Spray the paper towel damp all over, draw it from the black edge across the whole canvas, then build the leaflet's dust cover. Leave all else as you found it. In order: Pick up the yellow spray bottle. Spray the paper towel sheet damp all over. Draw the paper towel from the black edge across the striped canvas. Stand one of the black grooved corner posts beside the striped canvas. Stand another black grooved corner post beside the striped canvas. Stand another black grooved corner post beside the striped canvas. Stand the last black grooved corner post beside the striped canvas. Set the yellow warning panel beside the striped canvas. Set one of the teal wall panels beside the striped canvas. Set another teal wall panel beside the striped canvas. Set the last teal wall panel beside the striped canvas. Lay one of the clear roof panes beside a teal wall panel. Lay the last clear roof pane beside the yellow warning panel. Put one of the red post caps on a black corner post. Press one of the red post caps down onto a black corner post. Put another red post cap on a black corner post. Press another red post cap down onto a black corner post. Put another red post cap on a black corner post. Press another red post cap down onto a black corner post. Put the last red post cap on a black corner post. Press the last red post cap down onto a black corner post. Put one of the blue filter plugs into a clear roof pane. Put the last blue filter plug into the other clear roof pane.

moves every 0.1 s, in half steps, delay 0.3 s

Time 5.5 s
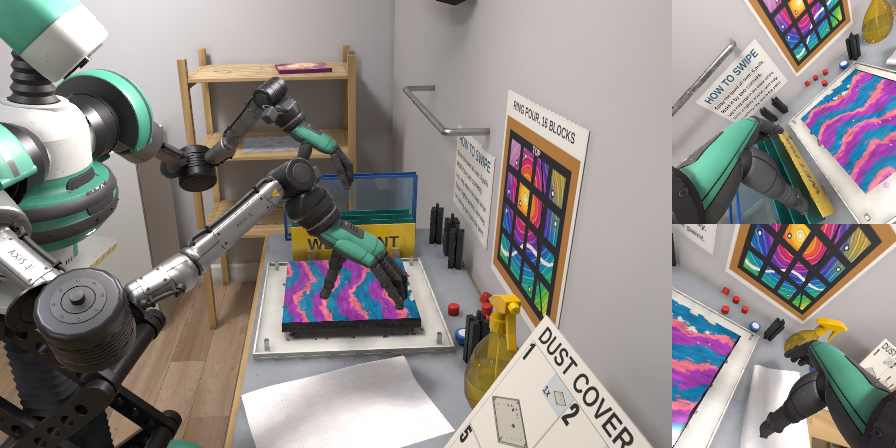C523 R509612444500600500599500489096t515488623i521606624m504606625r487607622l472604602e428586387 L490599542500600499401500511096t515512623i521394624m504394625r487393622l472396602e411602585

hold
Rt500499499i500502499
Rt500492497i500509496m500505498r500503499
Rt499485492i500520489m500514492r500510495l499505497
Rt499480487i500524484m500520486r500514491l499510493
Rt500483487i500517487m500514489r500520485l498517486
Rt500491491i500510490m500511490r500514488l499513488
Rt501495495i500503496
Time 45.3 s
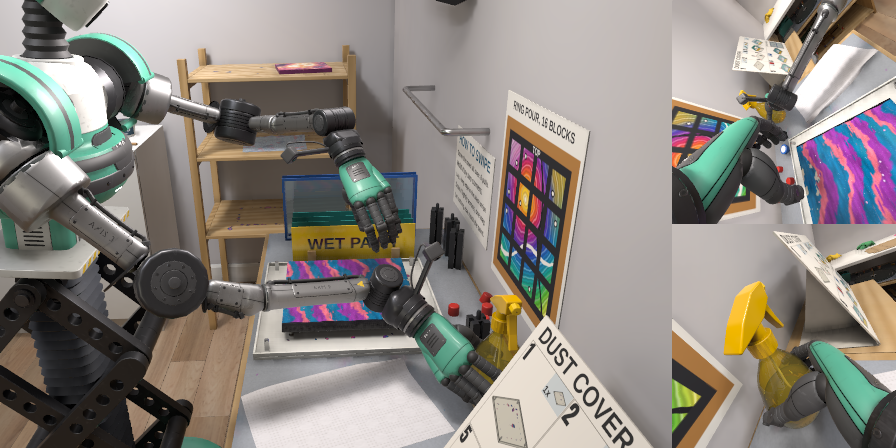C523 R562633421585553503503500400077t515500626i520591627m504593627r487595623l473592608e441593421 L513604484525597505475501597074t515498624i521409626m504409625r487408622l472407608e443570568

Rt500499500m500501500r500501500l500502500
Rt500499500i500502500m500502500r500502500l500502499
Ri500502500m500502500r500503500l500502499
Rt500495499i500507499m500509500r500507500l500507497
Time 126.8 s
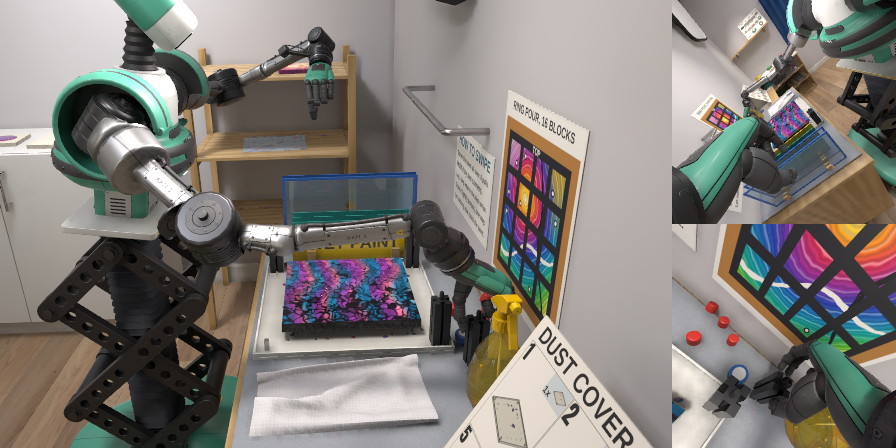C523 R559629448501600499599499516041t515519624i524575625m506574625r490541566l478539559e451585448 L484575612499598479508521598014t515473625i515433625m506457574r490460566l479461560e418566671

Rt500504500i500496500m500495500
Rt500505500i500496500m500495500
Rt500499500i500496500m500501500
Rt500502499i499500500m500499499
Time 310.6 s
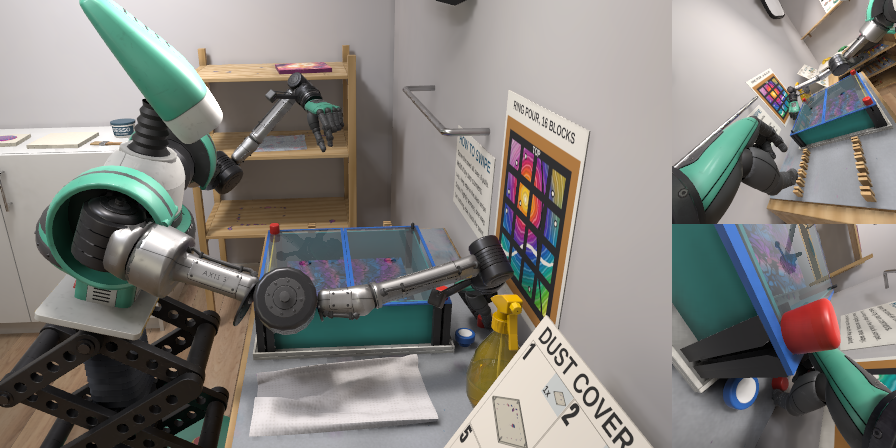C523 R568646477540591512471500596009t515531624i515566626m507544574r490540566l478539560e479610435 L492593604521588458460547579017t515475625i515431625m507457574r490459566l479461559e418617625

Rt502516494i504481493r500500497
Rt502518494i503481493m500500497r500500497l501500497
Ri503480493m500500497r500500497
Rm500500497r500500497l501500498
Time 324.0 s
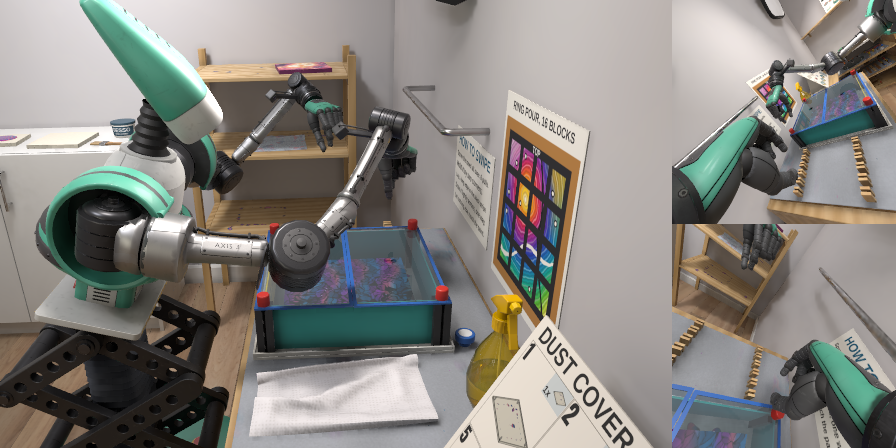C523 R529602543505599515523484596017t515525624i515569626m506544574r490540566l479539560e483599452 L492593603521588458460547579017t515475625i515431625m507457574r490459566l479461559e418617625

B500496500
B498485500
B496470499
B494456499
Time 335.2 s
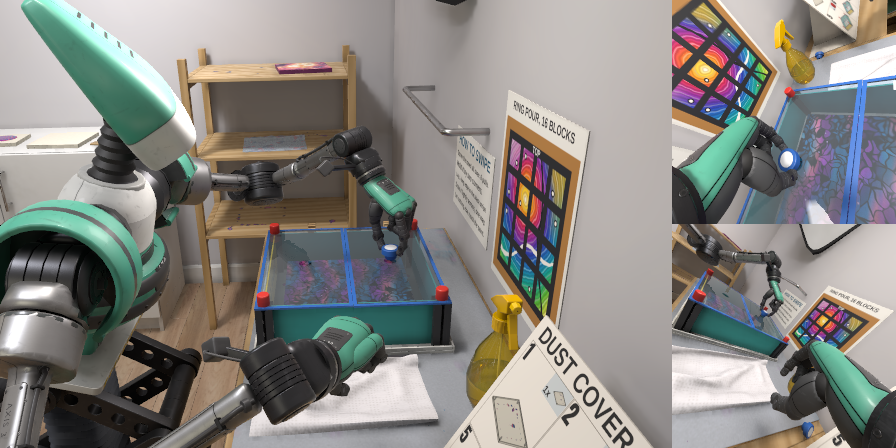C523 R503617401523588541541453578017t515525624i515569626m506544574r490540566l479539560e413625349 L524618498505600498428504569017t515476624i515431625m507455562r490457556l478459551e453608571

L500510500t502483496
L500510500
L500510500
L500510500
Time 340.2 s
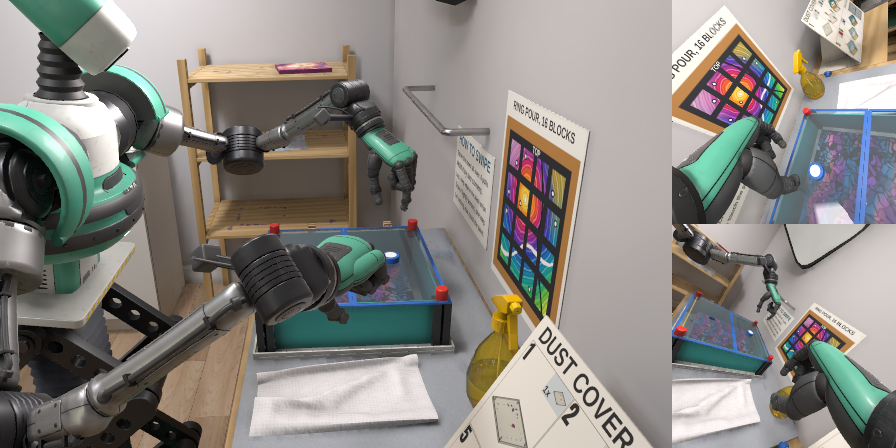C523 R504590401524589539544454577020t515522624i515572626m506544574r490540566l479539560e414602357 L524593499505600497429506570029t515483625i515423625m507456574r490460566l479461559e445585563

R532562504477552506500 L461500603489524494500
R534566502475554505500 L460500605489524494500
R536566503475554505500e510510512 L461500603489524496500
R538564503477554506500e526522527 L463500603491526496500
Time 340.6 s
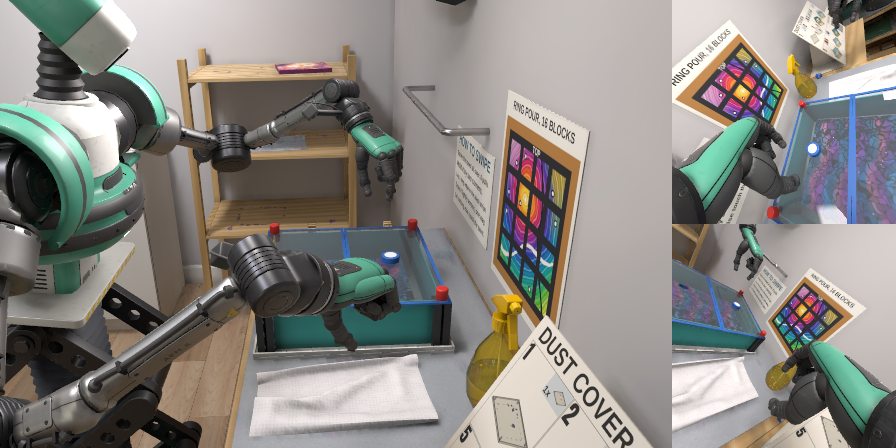C523 R510602401528594518568467566029t515517624i515577626m506544574r490540566l479539560e409602355 L517593517508599490440513579029t515483625i515423625m507456574r490460566l479461559e433585574

R538564503477554506500e536530539 L462500605491526496500
R538566503474554507500 L462502605489526496500
R540566503474554507500 L464502597489524496500
R544566502475552505500 L468502588491522496500
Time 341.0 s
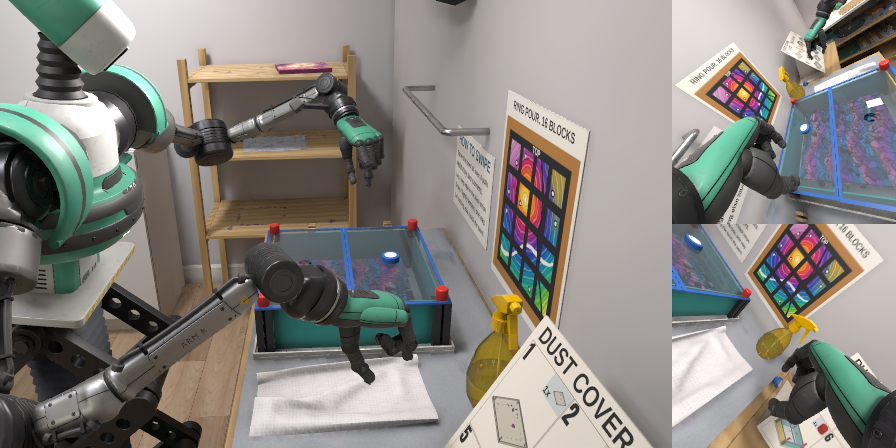C523 R517614400526596494588479543029t515517624i515577626m506544574r490540566l479539560e412604358 L510593535510598482454521586029t515483625i515423625m507456574r490460566l479461559e423584580

R555558500479540504500 L476502567494516499500
R567546498486526501500 L484502544496510499500
R562530495492514501500 L489500526498506500500
R547518497 L493500515500504500500
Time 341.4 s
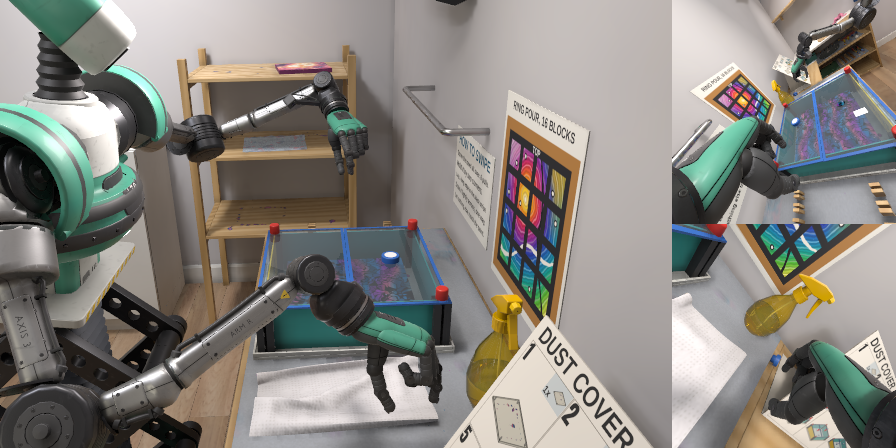C523 R525628399515594470599488511029t515517624i515577626m506544574r490540566l479539560e422610369 L503594555510596473469529591029t515483625i515423625m507456574r490460566l479461559e417583584

R529508497
R517504497 L498498502
R508502499
R504500501
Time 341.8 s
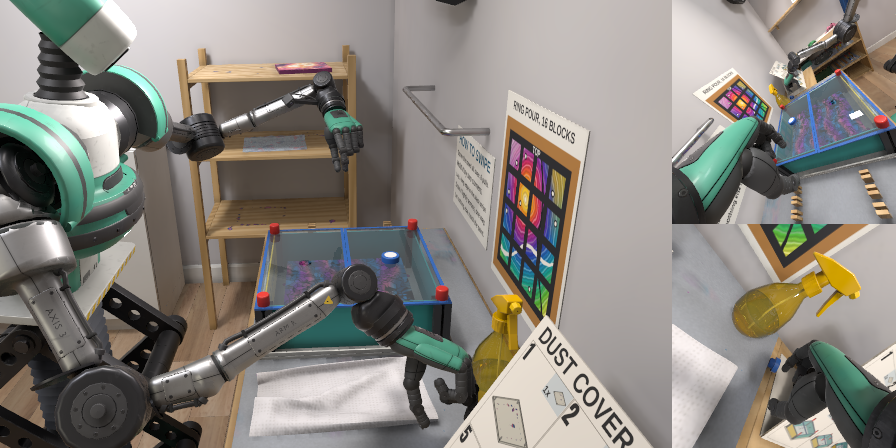C523 R537634398511593464599489502029t515517624i515577626m506544574r490540566l479539560e432610378 L501594560510595471473530592029t515483625i515423625m507456574r490460566l479461559e417582585

R502500500498500500500 L500500500
hold
hold
R522506492506506509500
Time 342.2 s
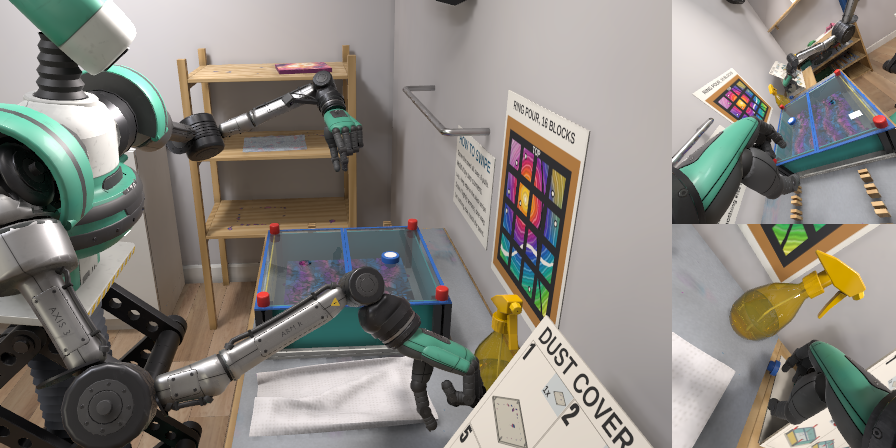C523 R538634398511593464599489502029t515517624i515577626m506544574r490540566l479539560e433610379 L501594560509595471473530592029t515483625i515423625m507456574r490460566l479461559e417582585

R548514484511510520500
R562516481514512525500
R560520483512512525500
R552520483510512524500
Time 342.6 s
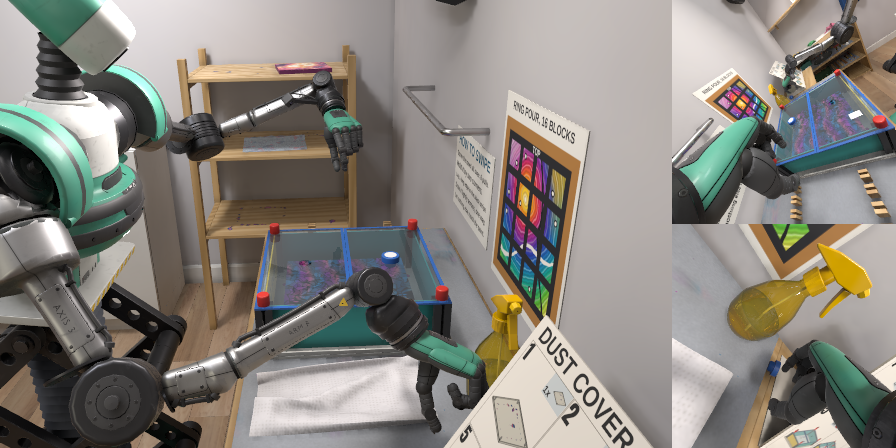C523 R543636396503594467600496498029t515517624i515577626m506544574r490540566l479539560e439608383 L501594560509595472473530592029t515483625i515423625m507456574r490460566l479461559e417582585

R541520485506510521500
R528520489504506513500
R514524490503502507500
R503526492
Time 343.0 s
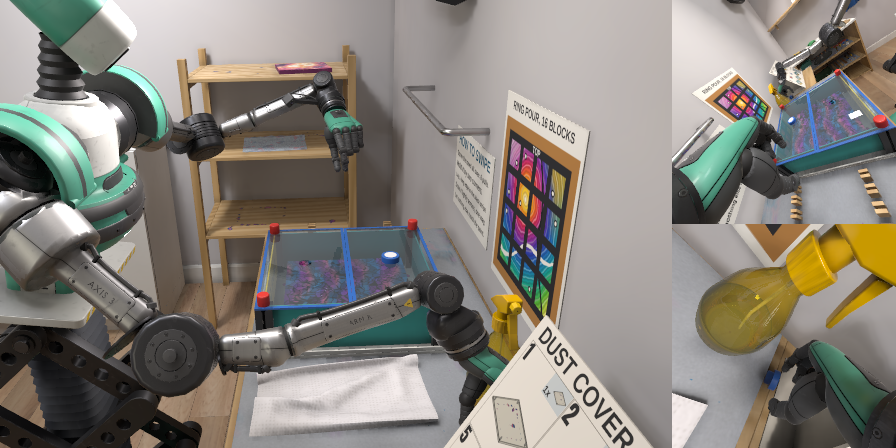C523 R553641393483595475598514490029t515517624i515577626m506544574r490540566l479539560e454597392 L501594560509595472473530592029t515483625i515423625m507456574r490460566l479461559e417582585

R497524493500500500500
R497514495
R498504498
hold
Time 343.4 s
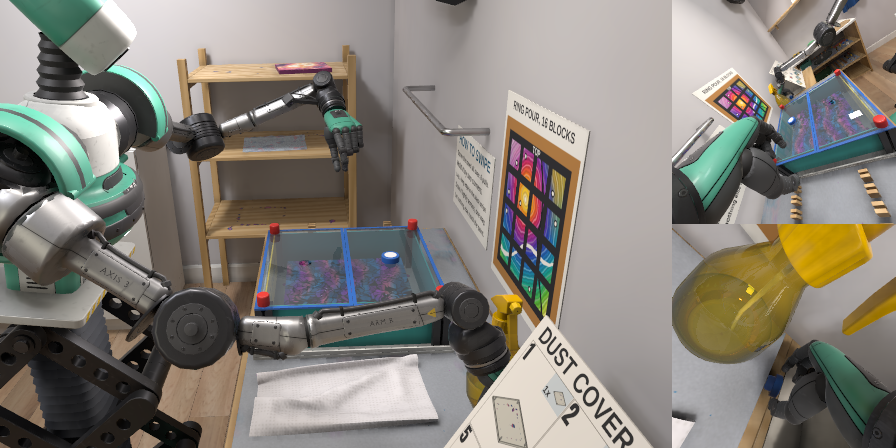C523 R555645392480595476598518489029t515517624i515577626m506544574r490540566l479539560e457594395 L501594560509595472473530592029t515483625i515423625m507456574r490460566l479461559e417582585

hold
R498502500t500505500i500495500
R496504499
Rt500505500i500495500
Rt500504500i500495500
Rt500503500i500495500
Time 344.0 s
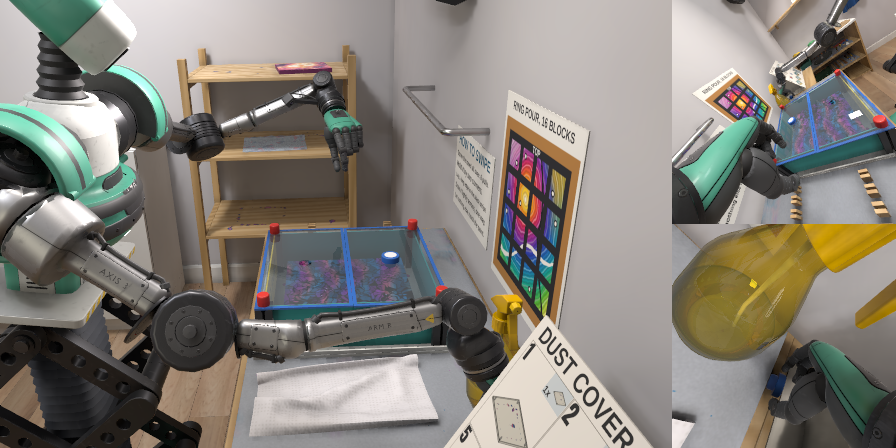C523 R554647391480595476598518489027t515517624i515576626m506544574r490540566l479539560e456595395 L501594560509595471473530592029t515483625i515423625m507456574r490460566l479461559e417582585

Rt500503500i500495500
Rt500502500i500496499
Rt501509498i501491497m500500498r500500498l500500498
Rt501515497i502485496m500500497r500500497
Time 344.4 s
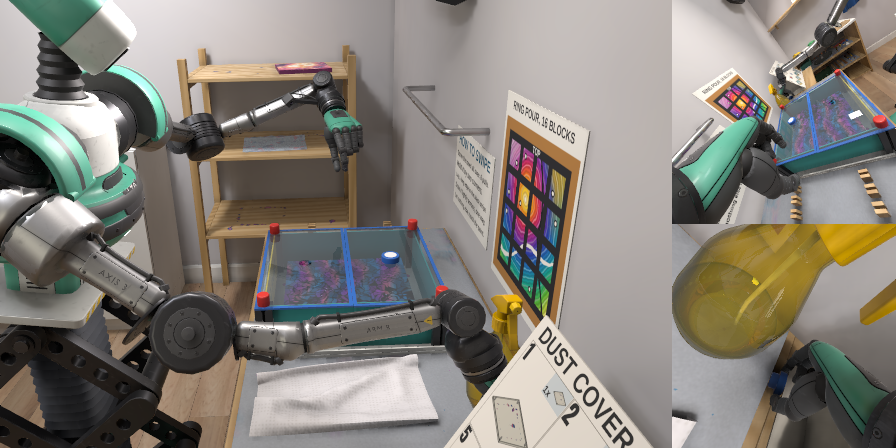C523 R554647391480595476598518489019t515523624i515570626m506544574r490540566l479539560e456595394 L501594560509595471473530592029t515483625i515423625m507456574r490460566l479461559e417582585

Rt501517496i502484496m500500497l501500497
R500496500t501517496m500500497r500500497
R503482505t501517496i502484496m500500497r500500497l501501498
R504466509498500498500m500500497l501500498
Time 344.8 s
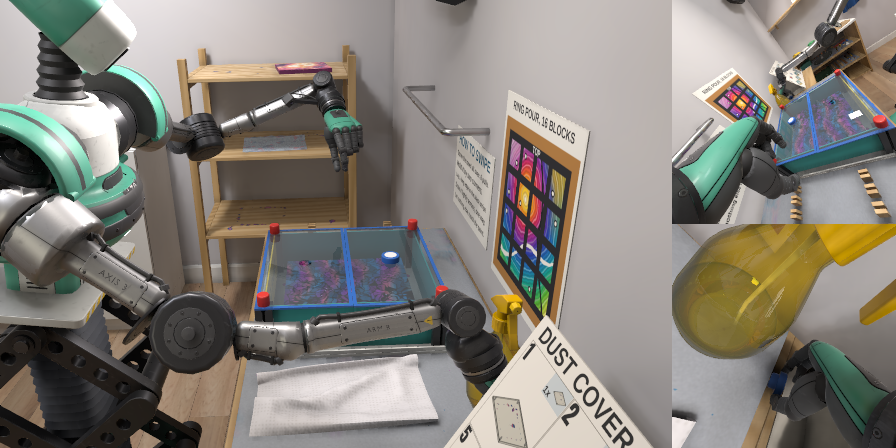C523 R554647391480595476598518489017t515523624i516568625m506544573r490540564l478539558e456595394 L501594560509595471473530592029t515483625i515423625m507456574r490460566l479461559e417582585

R485458516496496489500m500500497r500500497l500500498
R460460519492492478500
R433466520487486469500m500500497r500501497l500500498
R414468523486482467500
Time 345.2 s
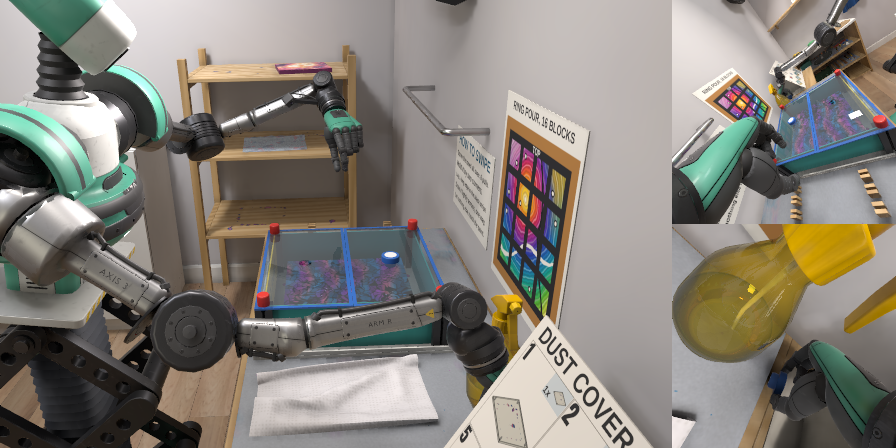C523 R555644392481595476598517489017t515524624i516568625m506544569r490540561l479540555e456595394 L501594560509595471473530592029t515483625i515423625m507456574r490460566l479461559e417582585

R402470523489486473500t502517496m500500497l500501498
R402468525493490482500m500501497r499501498
R409464542494486491500e437514458
R419460562491478492500
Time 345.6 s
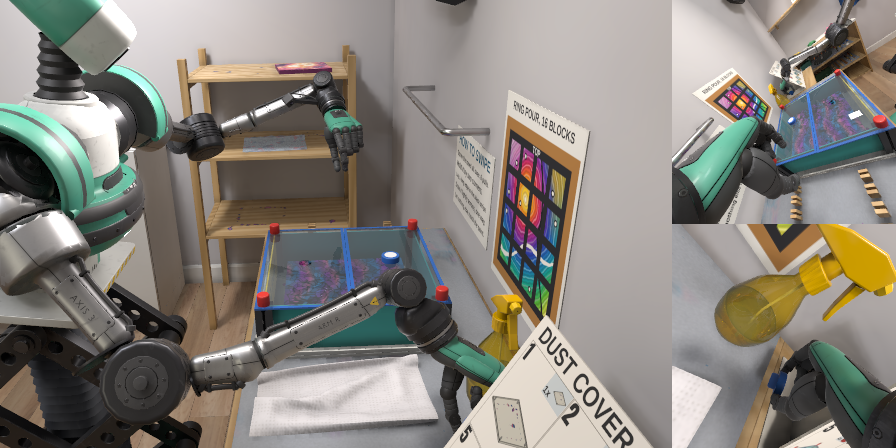C523 R543636396503594467600497498017t515524624i516568625m506544566r491541558l479540553e440608383 L501594560509595471473530592029t515483625i515423625m507456574r490460566l479461559e417582585

R434458583486468489500r500502499l500501499
R445456598482462487500
R451454603480460486500
R453454603480460486500
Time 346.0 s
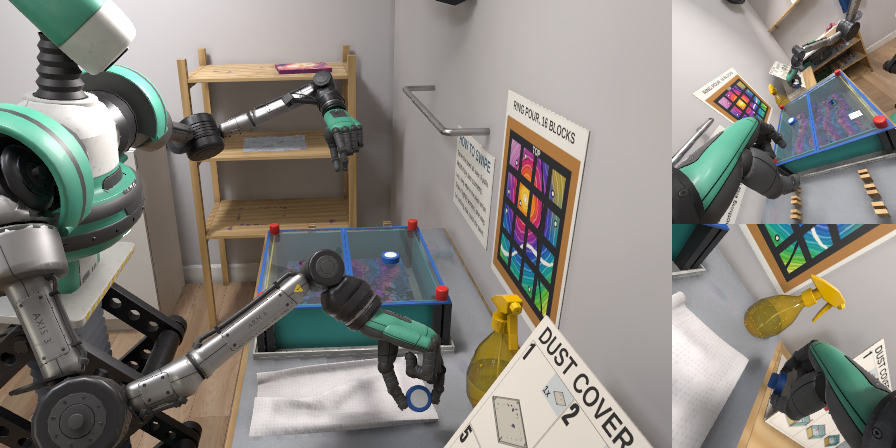C523 R525628405517591463598486510017t515524624i516568625m506545563r490542556l478541552e426612375 L501594560509595471473530592029t515483625i515423625m507456574r490460566l479461559e417582585

R453458603481460484500
R453460603481458484500
R452466605481458484500
R452474607479458482500
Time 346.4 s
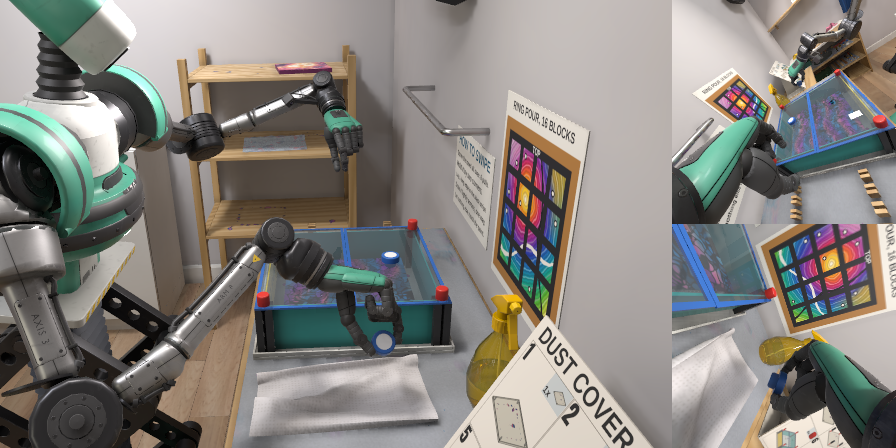C523 R515619426537583458590480539017t515524624i516568625m506545563r490543555l478542551e425613375 L501594560509595471473530592029t515483625i515423625m507456574r490460566l479461559e417582585

R452484607479456482500e518502522
R450492607479456482500e520500522
R450502607481456484500
R452508607479456484500
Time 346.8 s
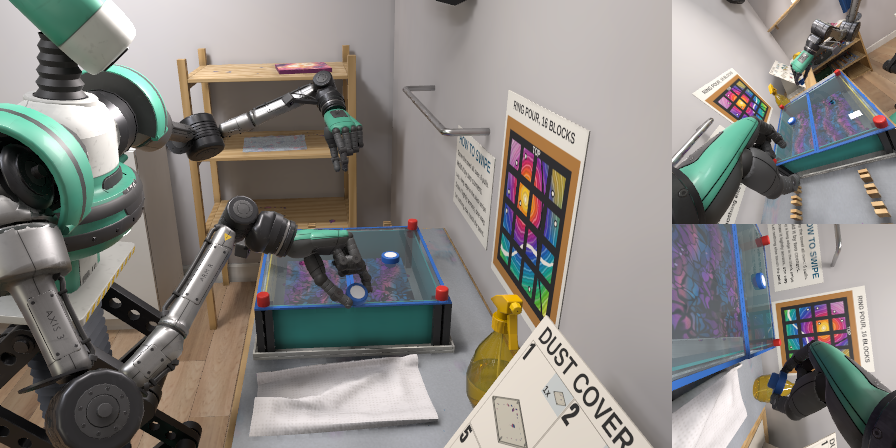C523 R506611448559570460571478567017t515524624i516568625m506545563r490543555l478542551e428614380 L501594560509595472473530592029t515483625i515423625m507456574r490460566l479461559e417582585

R452512605479456482500
R452514605479456482500
R455516602481458484500
R459518592482460487500
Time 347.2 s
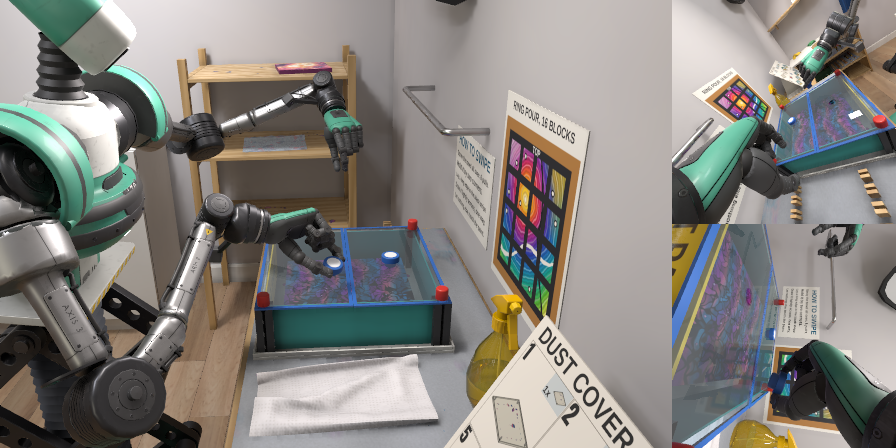C523 R496611471578556472543484589017t515524624i516568625m506545563r490543555l478542551e432614386 L501594560509595472473530592029t515483625i515423625m507456574r490460566l479461559e417582585

R472524564488472490500
R486530534493484495500
R495526513e502498498
R497516506500496500500
